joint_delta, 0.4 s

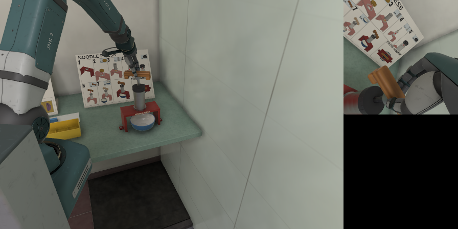R joints 11 31 100 9 -23, 670 -123 1111, 4 -25 -97, 99 12 1, 19, tips 17 28 124, 18 63 125, 5 62 125. Torso joints 761. Base. Camera -315 -331 1525, 84 3 -54, 5 -100 2

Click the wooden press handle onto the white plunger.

R500515506479500485t504539482i502475489m499489495 B500500500
